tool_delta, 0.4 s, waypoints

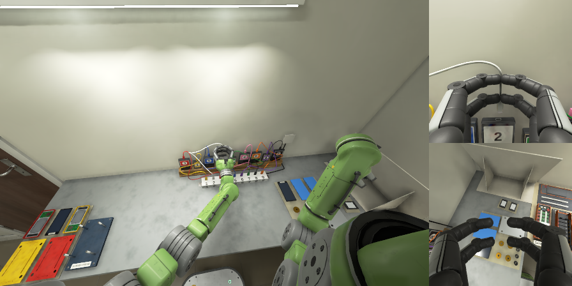R 530 478 326, 59 77 25, 40 -1 -92, 20, tips 18 -18 130, 18 18 130, -18 18 130, -18 -18 130. L 41 584 568, -9 -16 98, 100 1 10, 0, tips 19 7 131, 18 -6 131, -18 -7 131, -18 8 131. Base. Camera 801, 0 70 72, 100 0 0

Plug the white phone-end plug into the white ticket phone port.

R499501498500500500501i500500500m500500500r500500500 L496499501500499500501t500480483i500529474m500530474r500470474
